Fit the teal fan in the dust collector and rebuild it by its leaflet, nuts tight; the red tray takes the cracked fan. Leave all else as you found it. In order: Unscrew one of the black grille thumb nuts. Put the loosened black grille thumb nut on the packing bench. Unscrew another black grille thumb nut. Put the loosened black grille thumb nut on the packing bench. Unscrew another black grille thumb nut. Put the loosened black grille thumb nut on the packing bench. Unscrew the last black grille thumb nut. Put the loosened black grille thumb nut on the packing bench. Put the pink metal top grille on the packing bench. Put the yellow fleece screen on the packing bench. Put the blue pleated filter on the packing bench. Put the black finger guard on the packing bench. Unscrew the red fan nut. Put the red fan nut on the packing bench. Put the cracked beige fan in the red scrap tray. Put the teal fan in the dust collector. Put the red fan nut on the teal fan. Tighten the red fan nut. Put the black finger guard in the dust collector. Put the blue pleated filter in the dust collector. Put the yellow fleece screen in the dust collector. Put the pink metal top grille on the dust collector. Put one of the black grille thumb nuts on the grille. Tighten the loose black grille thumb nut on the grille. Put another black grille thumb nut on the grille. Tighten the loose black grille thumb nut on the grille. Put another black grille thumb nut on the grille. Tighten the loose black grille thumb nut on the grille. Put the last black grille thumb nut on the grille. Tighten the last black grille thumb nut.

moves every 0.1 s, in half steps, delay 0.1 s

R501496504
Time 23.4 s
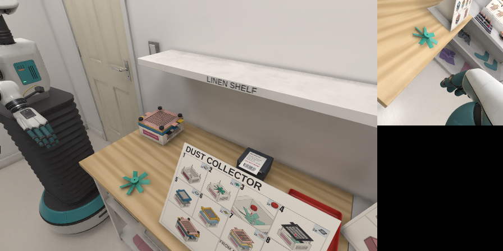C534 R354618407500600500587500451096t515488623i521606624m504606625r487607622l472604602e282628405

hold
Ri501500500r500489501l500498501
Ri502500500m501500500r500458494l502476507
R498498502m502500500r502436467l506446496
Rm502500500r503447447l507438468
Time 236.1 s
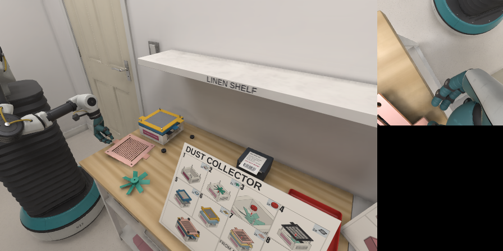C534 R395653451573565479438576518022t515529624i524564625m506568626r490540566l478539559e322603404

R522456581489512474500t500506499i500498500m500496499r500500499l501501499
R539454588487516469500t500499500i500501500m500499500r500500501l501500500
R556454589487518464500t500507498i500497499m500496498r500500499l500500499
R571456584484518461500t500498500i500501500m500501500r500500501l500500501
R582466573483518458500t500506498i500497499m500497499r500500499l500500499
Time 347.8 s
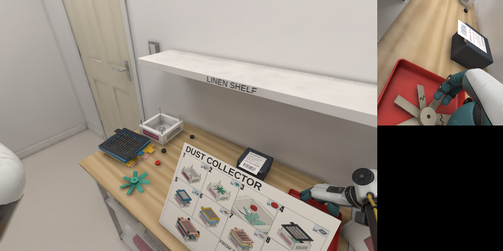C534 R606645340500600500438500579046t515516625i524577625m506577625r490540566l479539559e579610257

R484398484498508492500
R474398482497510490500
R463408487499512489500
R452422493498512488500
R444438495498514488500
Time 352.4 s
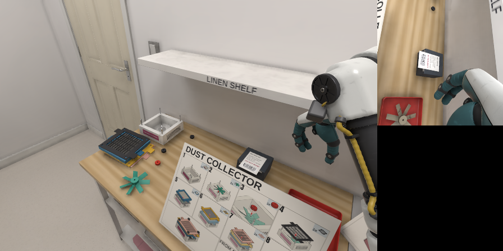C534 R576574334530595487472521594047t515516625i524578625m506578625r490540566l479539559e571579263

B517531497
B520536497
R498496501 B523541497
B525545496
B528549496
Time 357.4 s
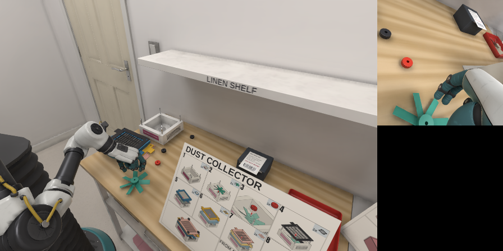C534 R444643386500600499599500513047t515516625i524578625m506578625r490540566l479539559e414604304

hold
hold
hold
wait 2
R498500504
R497500507
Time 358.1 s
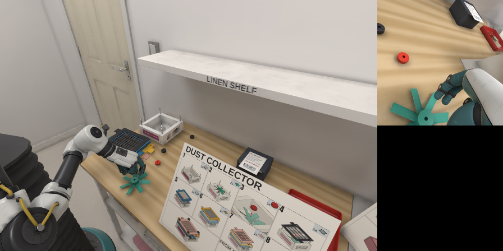C534 R444645384500600500600500509047t515516625i524578625m506578625r490540566l479539559e412604302

hold
hold
hold
R501520497500480500500
R501544494500462500500t500501500
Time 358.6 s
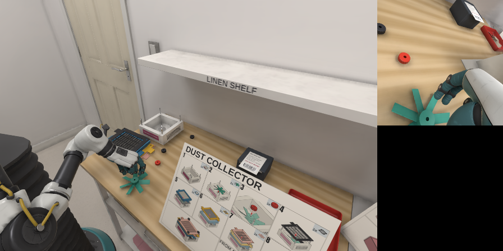C534 R444645385500600500600500509047t515516625i524578625m506578625r490540566l479539559e411605302

R498552494500468500500t500507499i500497500m500497499r500500499
R497542499t500504500i500496500m500496500r499500500
R497524502t500506499i500497500m500497500r500500499
Rt500500501i500498500m500498500r500500501
Rt500507499i500496499m500497499r500500499l500500499
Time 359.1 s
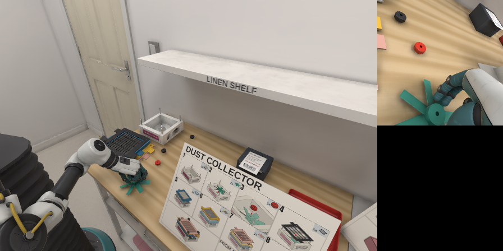C534 R444655384500600500596500527039t515521624i524574625m506575625r490540566l479539559e410602297

R498498501t500501500i500496500m500496500r500500501l500501500
Rt500505499m500497500r500500499
Rt500498501r500500501l500500501
Rt500506499i500498500m500498500r500500499l500500499
Rt500500501i500498500m500497500r500500501l500499500
Rt500504499i500497500m500498500r500500499
Rt501510498i499494499m500495499r500500498l501500498
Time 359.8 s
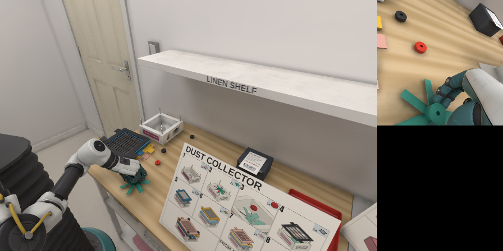C534 R444656384500600500596500527028t515526624i524570625m506570625r490540566l478539559e410602297

Rr500500497
Rt501511497i499494498m500495498r500500497
Rt501511497m500495498r500500497l501500497
Rt501513496i499492498m500493498r500500497
Rr500500497
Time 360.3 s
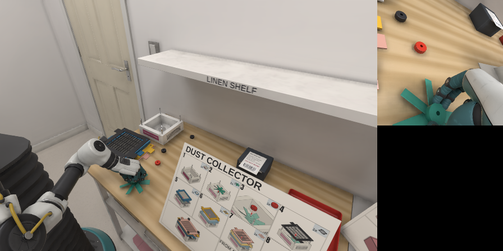C534 R444656384500600500596500527024t515529624i523568625m506568624r490540562l479539556e410602297

Rt501514496m500493498r500500497l500500498
Ri499491498l500500498
Rm500493498r500501497l500501498
Rt501515496l500501498
R499484503t501516496m500492498
R498458501m500492497r499501499l500501499
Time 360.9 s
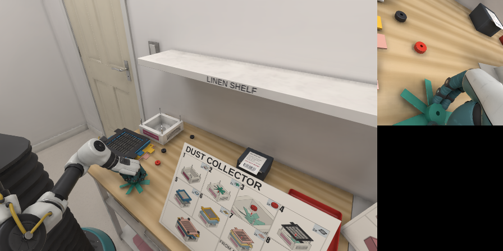C534 R444656384500600500596500527024t515528624i524567625m506567625r491541558l479540552e410602297

R489434502498498501500t501517495i499491498
R478422503498496501500r499501499l500501499
R471418517500494500500t501519494i499490497m499491497r500502499
R469414543500492500500
R476420567499494498500
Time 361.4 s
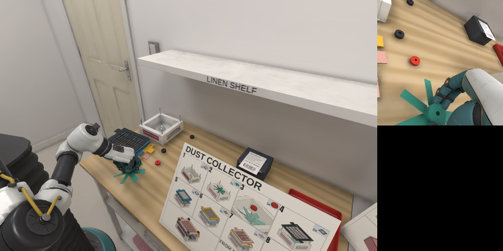C534 R440638385500600500595500530023t515529624i524567625m506567625r490542556l478541551e424590296

R487434584498494501500t502519494
R498450596498494501500
R509458605500494500500
R516466615500494500500
R522472625499494498500
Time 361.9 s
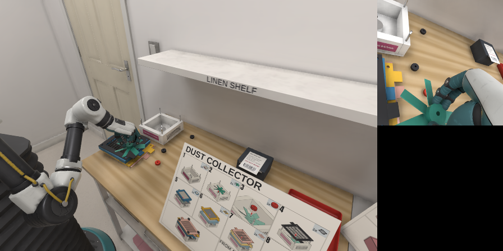C534 R439624408500600500594500535023t515529624i524567625m505567625r490543556l478541551e408616327

R527480629499494498500
R533486630502494499500
R537492629502494499500
R540502626502496499500
R541508624502496499500
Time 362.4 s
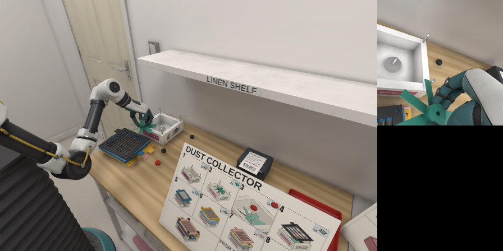C534 R448621441499600499591501541023t515529624i524567625m505567625r490543556l478541551e401616366

R545512619503496498500
R544516610503496498500
R539518592
R533516577503498498500
R524514556
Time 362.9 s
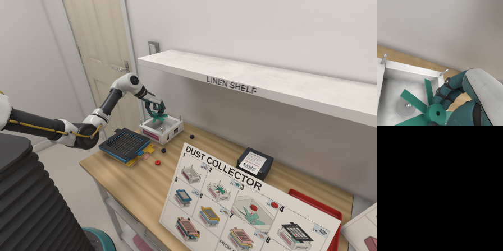C534 R458625470499600499590501544023t515529624i524567625m505567625r490543556l478541551e401603390

R518510536
R508506516
R504500502502500499500
R499498496
hold
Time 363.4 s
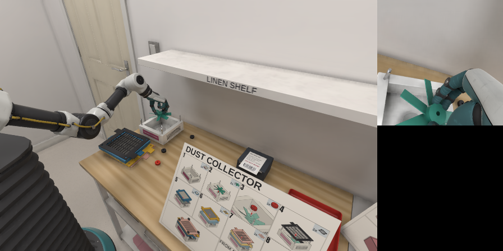C534 R462627477500600499590500545023t515529624i524567625m505567625r490543556l478541551e402596397

hold
R499514498
R501534497
R499546496
R502546496
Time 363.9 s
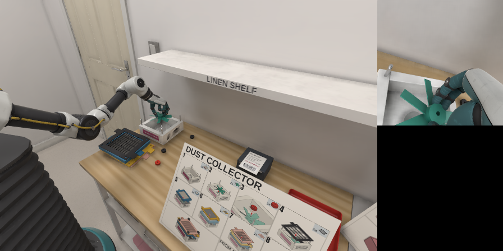C534 R462632477500600500590500544023t515529624i524567625m505567625r490543556l478541551e402597396

R501540497
R499532498
R496518498t503519494
hold
hold
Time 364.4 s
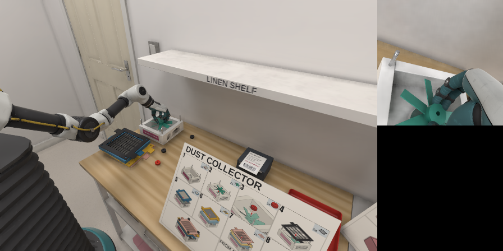C534 R462641476500600500590500544023t515529624i524567625m505567625r490543556l478541551e401598395

hold
R499496498
hold
R499498498
R496502498
R496508498
R497508499
R497504499
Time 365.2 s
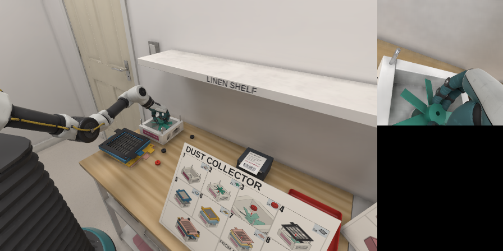C534 R462642476500600500590500544023t515529624i524567625m505567625r490543556l478541551e401598394

hold
hold
hold
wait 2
R498494494
hold
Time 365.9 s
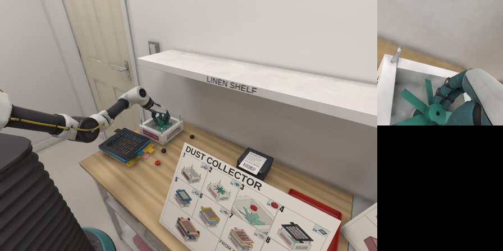C534 R462643476500600500590500544023t515529624i524567625m505567625r490543556l478541551e401598395

hold
hold
R499508498499500498500
R497522499498500497500
R496530498496500498500
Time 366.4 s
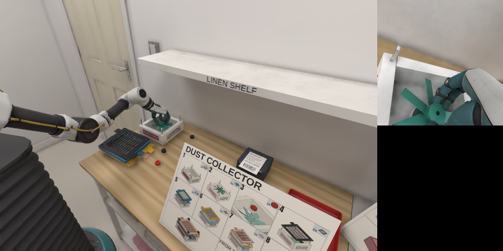C534 R462645476500600499590500544023t516529624i524567625m505567625r490543556l478541551e401599394

R497526499496500498500
R497514499
R496502498499500498500t500514496i498492498m501494497
R496496498t500505499i499497499m500498499
Rt500499500i500501500m500501500
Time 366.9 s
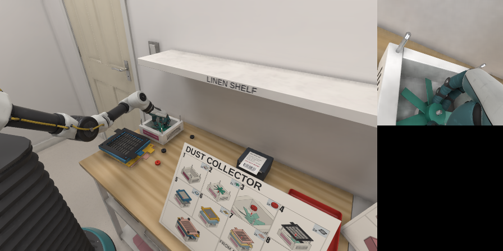C534 R462650476502600497590500544023t516529624i524567625m506567625r490543556l478541551e400598395

Rt500497500i501503500m499503500
hold
hold
Rt500495500i500503500m500503500r500499501l500499501
Ri499502500m501503500r500499502l501497503
Rt500495500i499502500r500498506l500498505
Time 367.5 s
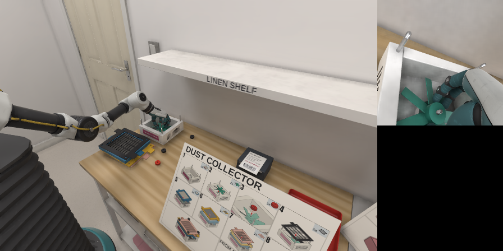C534 R462650476502600497590500544032t516524624i525572625m505571625r490542556l478541551e400598395

Rt499497500r500499504
Rt499496500i500504500m500504500r500497504l500500503
Rr500498503l500501503
Rr500499503
Rr500500502l501500502
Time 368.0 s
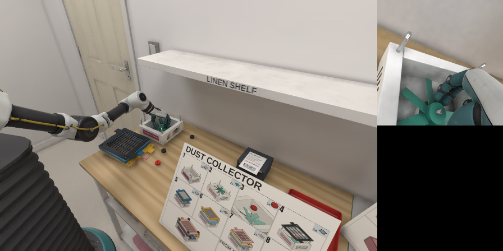C534 R462650476502600497590500544042t515519624i524575625m506576625r490539562l478539556e400598396

hold
Rr500501502l501500501
Rl500500501
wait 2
R499470498
R499442498
R499418498
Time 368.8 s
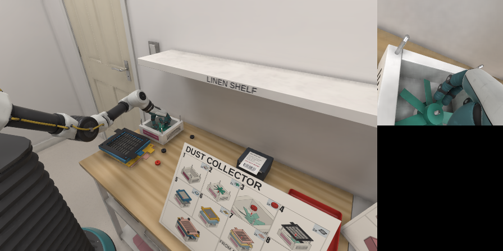C534 R462646476502600497590500544044t515518624i524576625m506577625r490540566l479539559e400598395

R497414495
R500414486
R503422469
R505440441500500500500i500499500
R504460417i500500501
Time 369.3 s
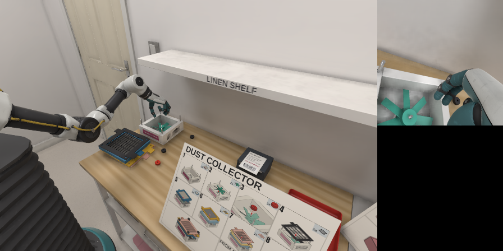C534 R463626472502600497590499544044t515518624i524576625m506577625r490540566l479539559e402598394

R499474396501500502500t501506500i500498500m500498500r500500499
R492484385t500500501i499500500m500501500r499500500
R484500380t501506500i500496500m500497500r500500499
R481516380501500502500t500499500i500499500m500501500r500500501
R480536385t500499500m500499501
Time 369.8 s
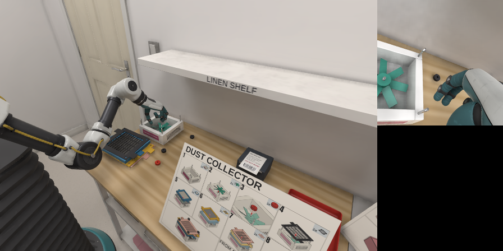C534 R461623444502600499590499544038t515521624i524574625m506575625r490540565l478539559e410610371

R483550390m500499501
R494562402
R506566413501500502500
R516562428
R522552444501500502500
